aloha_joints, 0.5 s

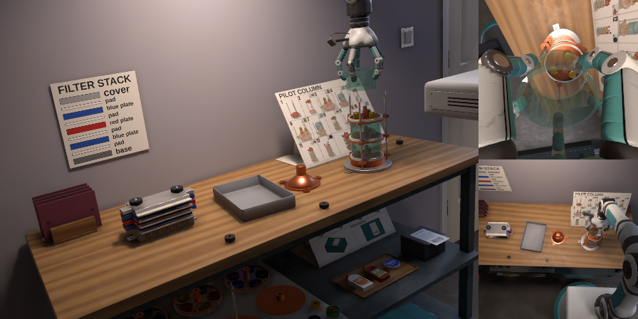R joints -4 14 112 0 54 75, 534 37 317, 0 0 -100, 34 -94 0, 93, tips 0 -54 146, 52 -17 146, 32 44 146, -32 44 146, -52 -17 146. Torso joints 797. Base. Camera -537 1117 515, 84 -47 -28, -51 -85 -12
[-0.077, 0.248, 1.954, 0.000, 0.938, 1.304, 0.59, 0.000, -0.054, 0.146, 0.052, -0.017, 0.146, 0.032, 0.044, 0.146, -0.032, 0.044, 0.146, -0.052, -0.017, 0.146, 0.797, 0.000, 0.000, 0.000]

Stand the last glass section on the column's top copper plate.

[-0.036, 0.401, 1.967, -0.008, 0.768, 1.293, 0.49, 0.000, -0.037, 0.143, 0.028, -0.009, 0.141, 0.017, 0.023, 0.141, -0.018, 0.021, 0.140, -0.027, -0.007, 0.140, 0.797, 0.000, 0.000, 0.000]
